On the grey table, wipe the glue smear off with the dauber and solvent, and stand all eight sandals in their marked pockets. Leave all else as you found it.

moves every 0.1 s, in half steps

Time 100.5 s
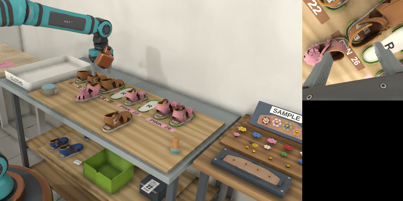C527 R448641595500600500590500544074

R482498481500602500500
R482496481500602500500
R482498481501602501500
R484498482500598500500
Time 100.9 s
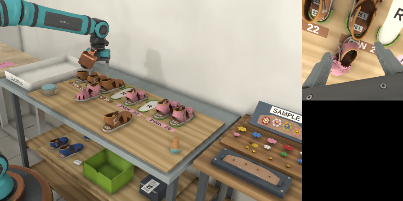C527 R445641592500600500598500482074

R484498482500590500500
R488498486500572500500
R491498489501552501500
R495498493500528500500
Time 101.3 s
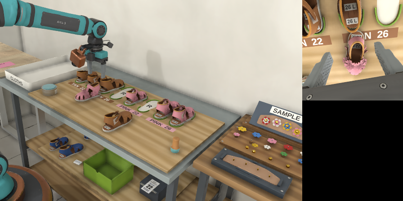C527 R443640589500600500584500445074

R497498497500512500500
R499498499
hold
hold
R497498497500486500500
